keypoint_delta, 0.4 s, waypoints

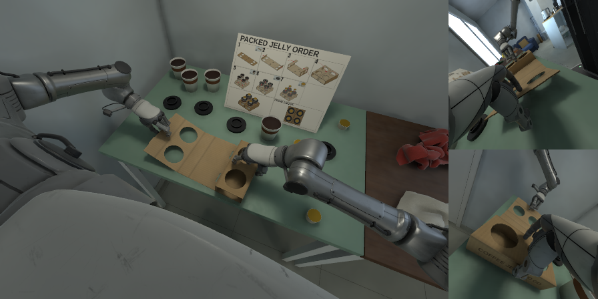R 76 611 317, -21 97 11, -87 -24 44, 49, tips 11 6 134, 16 95 136, 7 47 80, -11 44 71. L -246 631 477, 28 95 -14, -85 32 43, 28, tips 15 -20 122, 16 -83 124, 7 -47 81, -11 -43 71. Base. Head 28 57. Camera 667, 0 84 54, 100 0 0

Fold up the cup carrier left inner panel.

R497507501503498499510503496t500501500i501499501m500500500r500500500 L500510501494502503502500499t500501500i500500500m500500499r500500499 B500500500
